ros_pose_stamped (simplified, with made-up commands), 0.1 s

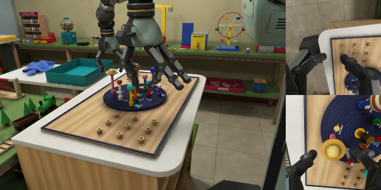R 662 -52 147, -2 0 -100, -99 -10 2, 69, tips 0 -44 145, 23 101 130, 0 43 147, -23 99 132. L 407 360 252, 0 0 -100, 96 -28 0, 27, tips 0 23 145, 23 -103 129, 0 -22 146, -23 -103 129. Base. Camera 276 857 435, 24 -89 -40, -97 -25 -3
right_pose: {position: {x: 0.6621, y: -0.0515, z: 0.1470}, orientation: {x: 0.741, y: -0.672, z: -0.008, w: 0.007}}
right_gripper: {position: 0.0694}
right_thumb: {thumb_x: 0.0000, thumb_y: -0.0443, thumb_z: 0.1449}
right_index: {index_x: 0.0230, index_y: 0.1012, index_z: 0.1301}
right_middle: {middle_x: 0.0000, middle_y: 0.0428, middle_z: 0.1467}
right_ring: {ring_x: -0.0230, ring_y: 0.0993, ring_z: 0.1322}
left_pose: {position: {x: 0.4069, y: 0.3604, z: 0.2521}, orientation: {x: -0.801, y: -0.598, z: 0.001, w: 0.000}}
left_gripper: {position: 0.0273}
left_thumb: {thumb_x: 0.0000, thumb_y: 0.0233, thumb_z: 0.1446}
left_index: {index_x: 0.0230, index_y: -0.1026, index_z: 0.1293}
left_middle: {middle_x: 0.0000, middle_y: -0.0217, middle_z: 0.1464}
left_ring: {ring_x: -0.0230, ring_y: -0.1027, ring_z: 0.1290}
base: {forward: 0.0000, left: 0.0000, turn_left: 0.000}

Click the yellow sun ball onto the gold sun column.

right_pose: {position: {x: 0.6615, y: -0.0542, z: 0.1686}, orientation: {x: 0.741, y: -0.672, z: -0.009, w: 0.007}}
right_gripper: {position: 0.0706}
right_thumb: {thumb_x: 0.0000, thumb_y: -0.0445, thumb_z: 0.1449}
right_index: {index_x: 0.0230, index_y: 0.1018, index_z: 0.1299}
right_ring: {ring_x: -0.0230, ring_y: 0.1031, ring_z: 0.1291}
left_pose: {position: {x: 0.4066, y: 0.3604, z: 0.2522}, orientation: {x: -0.801, y: -0.598, z: 0.000, w: 0.001}}
left_gripper: {position: 0.0281}
left_thumb: {thumb_x: 0.0000, thumb_y: 0.0232, thumb_z: 0.1444}
left_index: {index_x: 0.0230, index_y: -0.1027, index_z: 0.1290}
left_middle: {middle_x: 0.0000, middle_y: -0.0220, middle_z: 0.1464}
left_ring: {ring_x: -0.0230, ring_y: -0.1026, ring_z: 0.1291}
base: {forward: -0.0001, left: -0.0001, turn_left: 0.000}
